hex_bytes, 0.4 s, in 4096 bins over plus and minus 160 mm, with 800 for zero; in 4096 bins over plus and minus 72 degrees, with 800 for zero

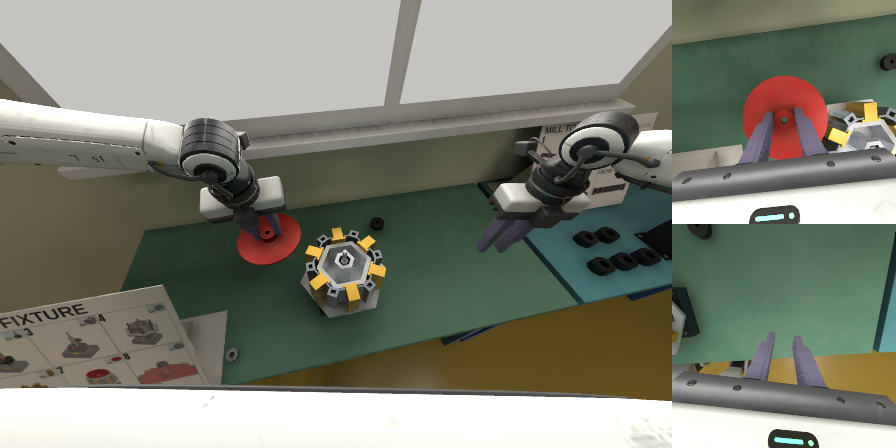R 351 427 272, 0 100 0, 100 0 -1, 31. L -157 414 303, -2 97 24, 98 -4 21, 35. Base. Head 1 52. Camera 604, 0 79 62, 100 0 0

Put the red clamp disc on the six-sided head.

800800800800800800C2B5E1D0B59E800800800CD0800800800800800
